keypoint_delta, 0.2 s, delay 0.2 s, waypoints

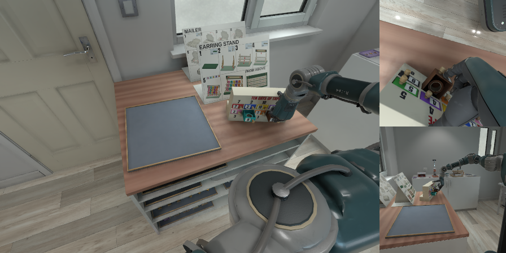R 380 490 546, 3 62 78, -3 78 -62, 77, tips 15 -20 120, 15 100 125, 7 44 75, -10 40 66, -21 39 60. Base. Head -50 48. Camera 1422, 0 74 67, 100 0 0

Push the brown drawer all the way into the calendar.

R501507500501500494503480522t500523506i500502500m500500500l500500500 B500500501 E502500
